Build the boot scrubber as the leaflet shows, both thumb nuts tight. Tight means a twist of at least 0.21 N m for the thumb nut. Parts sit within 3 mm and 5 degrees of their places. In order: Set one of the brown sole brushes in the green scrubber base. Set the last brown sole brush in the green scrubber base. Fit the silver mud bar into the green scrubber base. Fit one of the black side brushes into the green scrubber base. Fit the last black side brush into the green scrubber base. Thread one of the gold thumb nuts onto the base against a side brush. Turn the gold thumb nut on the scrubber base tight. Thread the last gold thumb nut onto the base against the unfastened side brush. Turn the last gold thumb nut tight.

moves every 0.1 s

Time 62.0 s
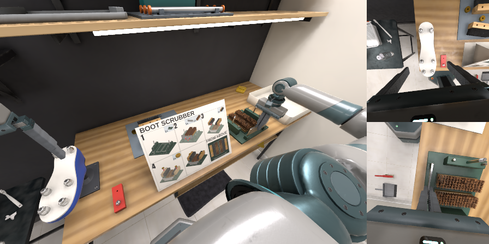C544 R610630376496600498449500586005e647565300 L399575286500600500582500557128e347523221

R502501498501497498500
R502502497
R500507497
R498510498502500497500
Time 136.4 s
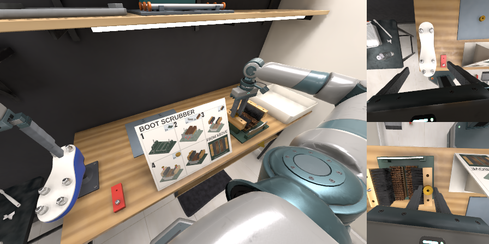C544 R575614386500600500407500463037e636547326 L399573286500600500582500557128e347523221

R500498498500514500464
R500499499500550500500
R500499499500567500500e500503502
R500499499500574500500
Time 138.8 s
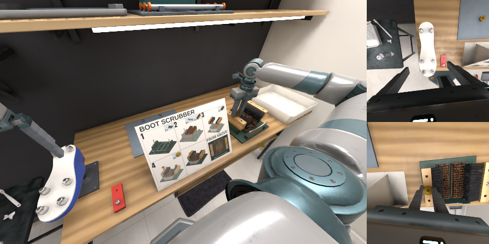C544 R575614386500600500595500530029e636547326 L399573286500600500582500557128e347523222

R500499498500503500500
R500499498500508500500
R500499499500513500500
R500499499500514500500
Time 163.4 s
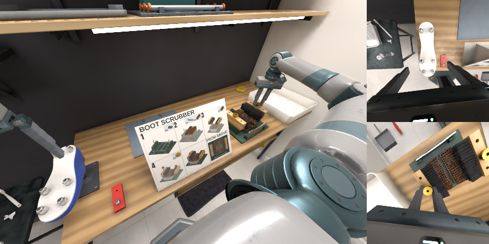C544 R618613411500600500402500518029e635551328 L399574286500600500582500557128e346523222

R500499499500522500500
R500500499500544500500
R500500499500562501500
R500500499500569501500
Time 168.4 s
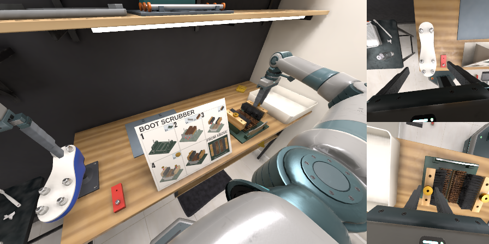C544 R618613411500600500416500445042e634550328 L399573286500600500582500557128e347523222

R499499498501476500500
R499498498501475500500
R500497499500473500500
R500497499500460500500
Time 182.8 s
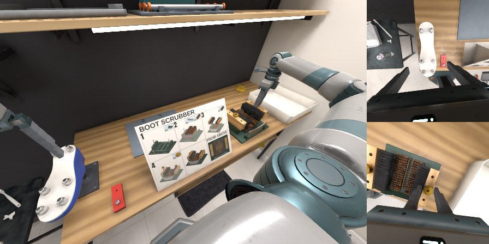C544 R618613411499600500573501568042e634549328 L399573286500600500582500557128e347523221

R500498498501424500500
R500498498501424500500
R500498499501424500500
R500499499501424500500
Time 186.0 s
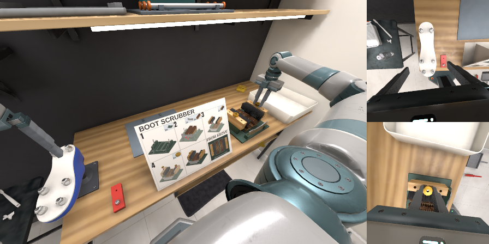C544 R618613411500600500553500415029e635549328 L399573286500600500582500557128e347523221

R499499498500576501500e499504501 Le500500503
R499499498500576501500
R499499498500579501500
R499499498500582501500
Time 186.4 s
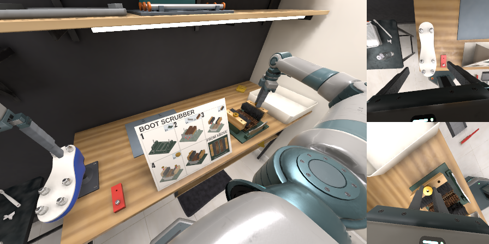C544 R618614411500600500466500406029e634550328 L399573286500600500582500557128e347524222

R499499498500576500500
R499499498500555500500
hold
hold
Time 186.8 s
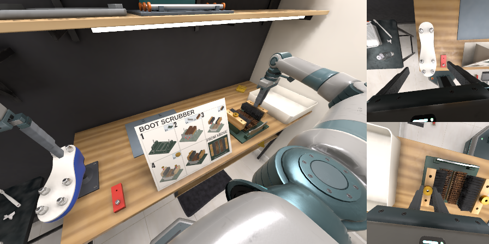C544 R618614411500600500415500448029e634550328 L399573286500600500582500557128e346524222

hold
hold
hold
R499499499501477500513
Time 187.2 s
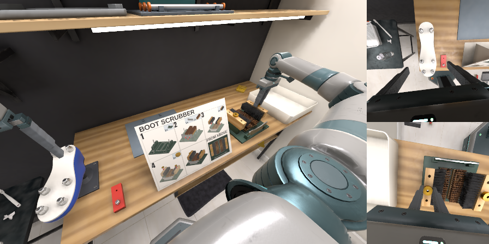C544 R618614411500600500413500451029e634550328 L399573286500600500582500557128e346524222

R499499499501453500500
R499499499501434500500
R500498499500427500500
R500498499500425500500
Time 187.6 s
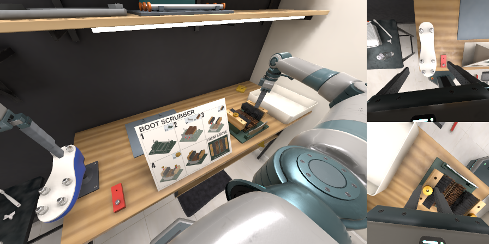C544 R618614411500600500454500411042e635550328 L399573286500600500582500557128e347524222

R500499499500425500500
R500499499500424500500
R500499498500424500500
R500498498500424500500
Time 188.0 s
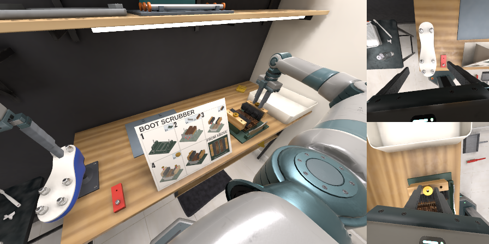C544 R618614411500600500534500406042e635549328 L399573286500600500582500557128e346524222

R499498498500424500500e499503502
R499498499501424500500
R500498499501424500500
R500498499500424500500
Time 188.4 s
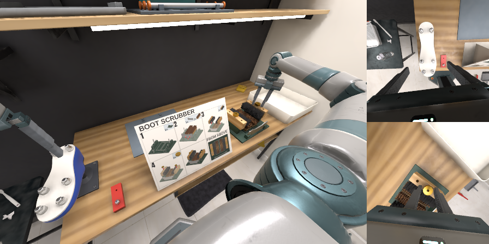C544 R618613411500600500592500462042e635549328 L399572286500600500582500557128e347523222

R500499499500424500500
R500499498500424500500
R500499498500424500500
R500498498501424500500
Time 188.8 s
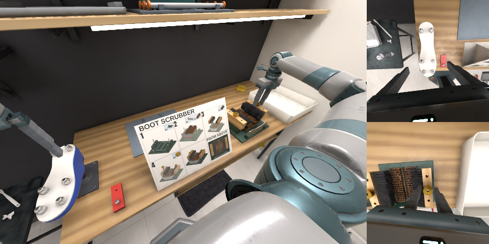C544 R618613411499600500594501533042e635549328 L399572286500600500582500557128e347523222

R500498499501423500500
R500498499501423500500
R499499499501424500500
R499499499501424500500
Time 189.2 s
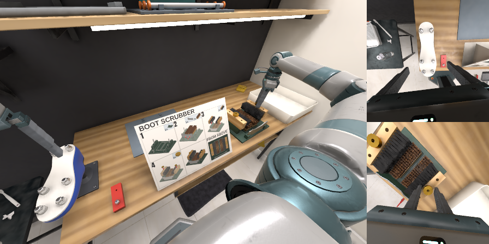C544 R618613411499600500529500596042e635549328 L399572286500600500582500557128e347523222

R499499499501424500500
R500498499501424499500e499504502 Le499500501
R500498499501424499500
R500498499501422500500
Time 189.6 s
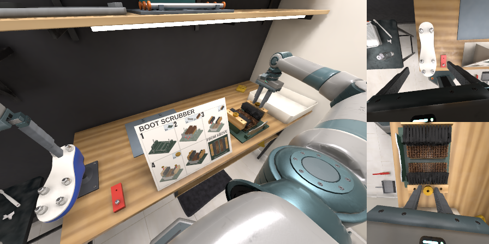C544 R618613411500600500453500588042e635549328 L399573286500600500582500557128e347523222

R500499499500418500500
R500499498500420500500
R500499498500430500460
R500499498500469500460
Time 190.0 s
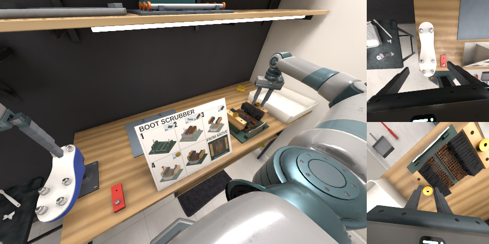C544 R618613411499600500405500531041e635550328 L399573286500600500582500557128e347524222

R500498499500515500471
R500498499500550500500
R500498499500568500500
R500498499500574500500
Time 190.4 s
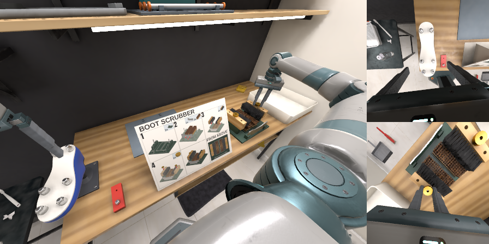C544 R618613411499600500409500541029e635549328 L399573286500600500582500557128e347524222

R500498498500575500500
R500498498500576500500
R500498498500576500500
R500498498500576500500
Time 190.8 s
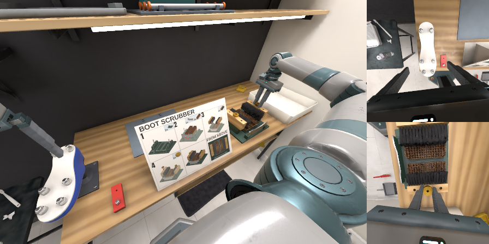C544 R618614411499600500477500597029e635549327 L399573286500600500582500557128e347524222

R500498498499576500500e498503503 Le499501501
R500498498499576500500
R500498498499577500500
R500498498499579500500
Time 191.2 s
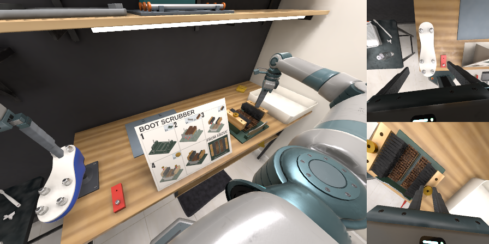C544 R618614411500600501547500588029e635550327 L399573286500600500582500557128e346524222

R500498498499577500500
R500498498499577501500
R500498498499576501500
R500498498499576501500
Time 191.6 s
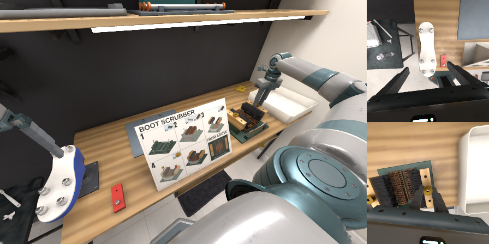C544 R618614411500600501599500513029e635550327 L399573286500600500582500557128e346524222

R500498498499576501500
R499498498500577501500
R499498498500574501500
R500498499500490500500
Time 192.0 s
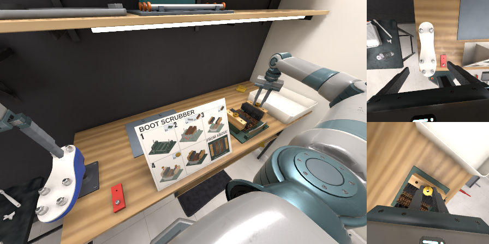C544 R618614411500600500578500437029e635549328 L399573286500600500582500557128e346524222

R500498499
hold
hold
hold
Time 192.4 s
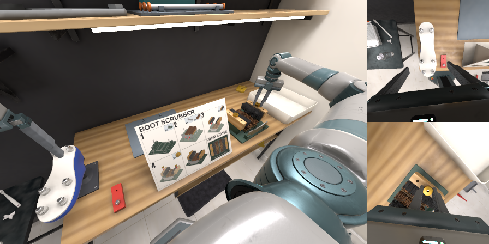C544 R618614412500600500590500456029e635549328 L399573286500600500582500557128e346524222

R500498498500501500500
R500498498500508500500
R500498498500513500500
R500498498500515500500
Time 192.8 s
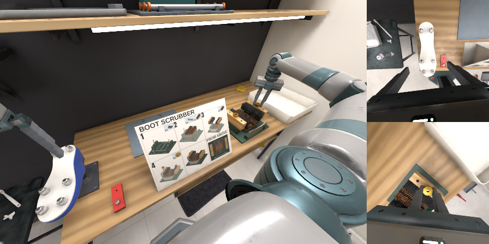C544 R618614412500600500589500455029e635549328 L399573286500600500582500557128e346524222

hold
R500498499500507500500
hold
hold
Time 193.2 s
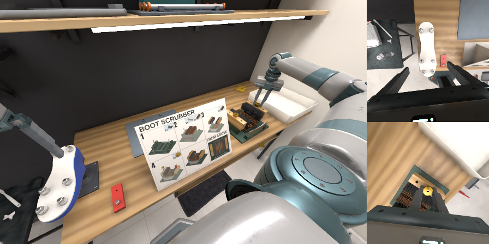C544 R618614412500600500585500448029e635549328 L399573286500600500582500557128e346524222

hold
R500498499500502500515
hold
hold
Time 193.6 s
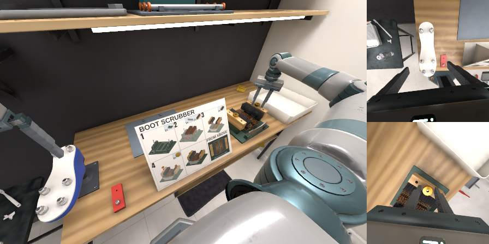C544 R618614412500600500585500447044e634549328 L399573286500600500582500557128e346524222

hold
hold
hold
R499486498e499493501
R499472498501500499500
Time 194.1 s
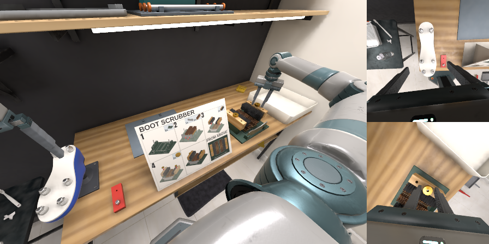C544 R618613412500600500584500446044e634550328 L399574286500600500582500557128e346525222

R497459495
R495454489
R489458479500500500500
R483467469
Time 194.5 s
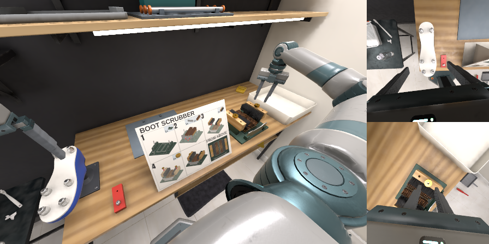C544 R616601408500600501584500446044e635548327 L399575286500600500582500557128e346525222

R478479461
R476487457
R478493460
R482497466
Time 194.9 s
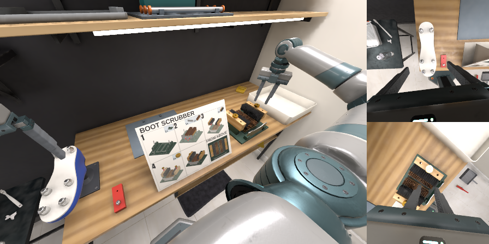C544 R609597396501600501584500447044e640548319 L399575286500600500582500557128e346525222

R487499478
hold
hold
R499499497
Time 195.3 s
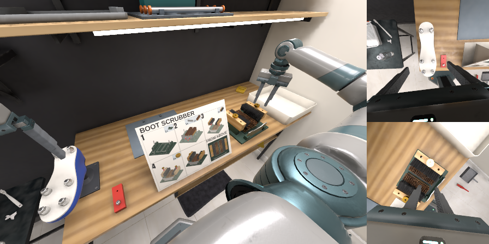C544 R606597392500600501584500446044e641547317 L399575286500600500582500557128e346525222

hold
hold
hold
hold
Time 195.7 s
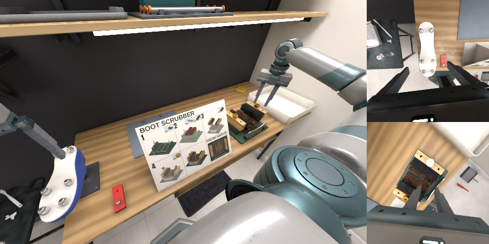C544 R607597392500600500584500446044e642547316 L399575286500600500582500557128e346525222

hold
hold
hold
hold
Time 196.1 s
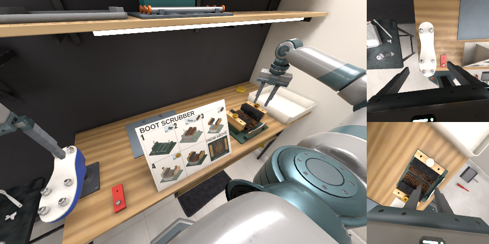C544 R607597392500600500584500446044e642547316 L399575286500600500582500557128e346525222

done
